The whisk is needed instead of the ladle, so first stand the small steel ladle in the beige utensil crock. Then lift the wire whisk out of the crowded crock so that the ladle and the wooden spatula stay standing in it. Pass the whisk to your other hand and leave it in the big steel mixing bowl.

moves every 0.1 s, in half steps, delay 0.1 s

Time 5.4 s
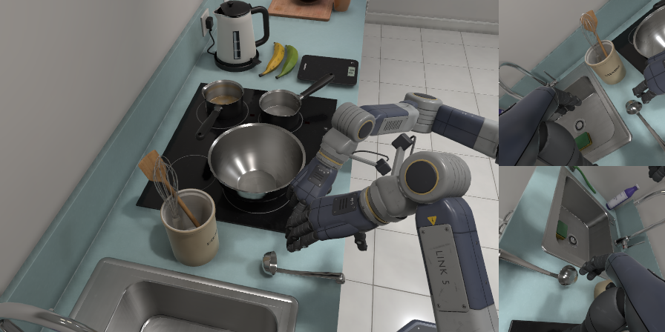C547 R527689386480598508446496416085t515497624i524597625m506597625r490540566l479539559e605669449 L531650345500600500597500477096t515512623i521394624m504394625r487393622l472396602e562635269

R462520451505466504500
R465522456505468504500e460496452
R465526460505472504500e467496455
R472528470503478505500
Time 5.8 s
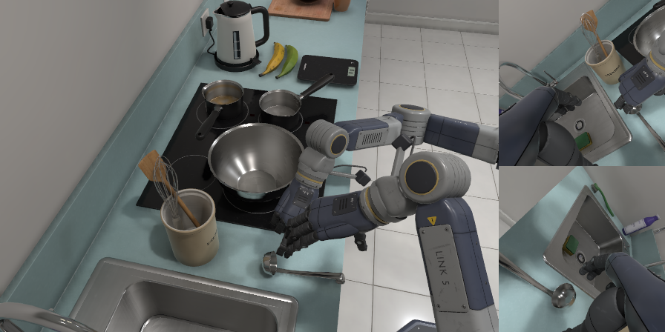C547 R518694375475597506470498404085t515497624i524597625m506597625r490540566l479539559e596669438 L531650344500600500597500477096t515512623i521394624m504394625r487393622l472396602e562635269

R480528480502484503500
R487524491501492502500
R495518496
R500510500
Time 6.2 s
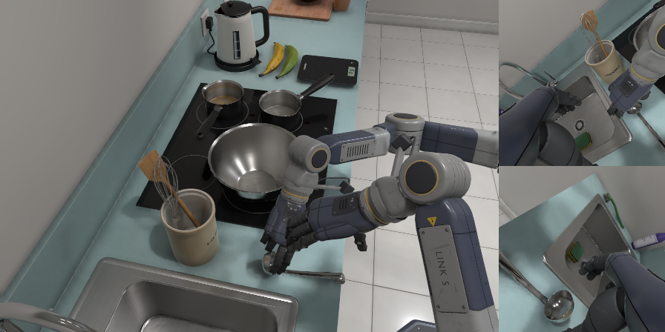C547 R512701370473596505483500402085t515497624i524597625m506597625r490540566l479539559e592670431 L531650344500600500597500477096t515512623i521394624m504394625r487393622l472396602e562635269

hold
hold
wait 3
R503496501
R504496500
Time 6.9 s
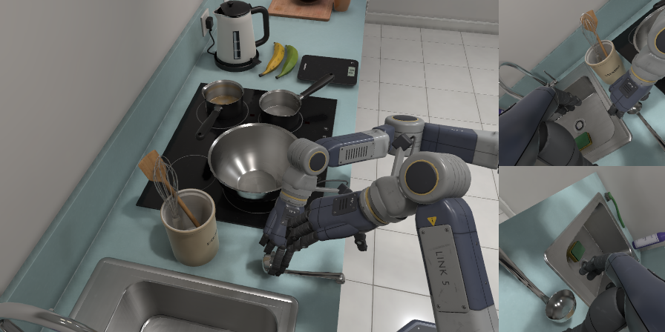C547 R512702370473596505483500402085t515497624i524597625m506597625r490540566l479539559e592671431 L531650344500600500597500477096t515512623i521394624m504394625r487393622l472396602e562635269

hold
hold
R501508502t500501500i500498500m500498500
R497520502t500505500i500495500m500495500
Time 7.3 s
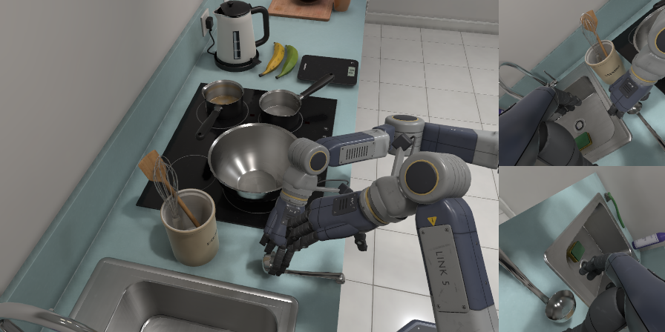C547 R512702370473596505483500402085t515497624i524597625m506597625r490540566l479539559e592670431 L531650344500600500597500477096t515512623i521394624m504394625r487393622l472396602e562635269

R490536504i500495500
R489544505t500504500i500495500m500495500
R490544504t500504500i500495500m500495500
R490536504t500504500i500495500m500495500
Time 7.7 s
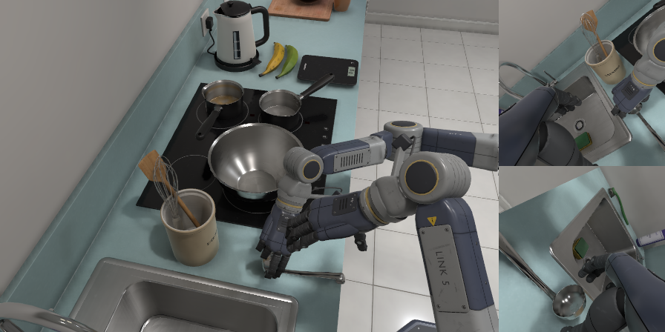C547 R510710371473596505482500402073t515502625i524591625m506591625r490540566l479539559e592674430 L531650344500600500597500477096t515512623i521394624m504394625r487393622l472396602e562635269

R494524502t500504500i500495500m500495500
R500512500t500504500i500495500m500495500
R502504499t500504500i500495500m500495500e496494498
Rt500504500i500495500m500495500
